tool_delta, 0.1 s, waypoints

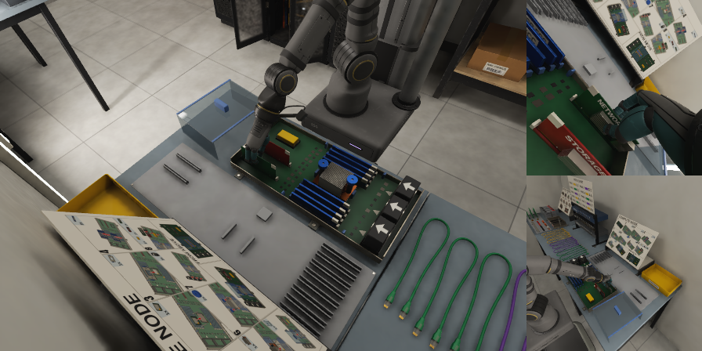R -48 635 510, -7 100 3, -60 -2 -80, 3, tips 13 32 104, 17 48 104, 6 48 105. Base. Camera 684, -4 81 58, 100 5 0

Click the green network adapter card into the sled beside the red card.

R501499515501500500497t503531482i500481490m498487494 B500500500
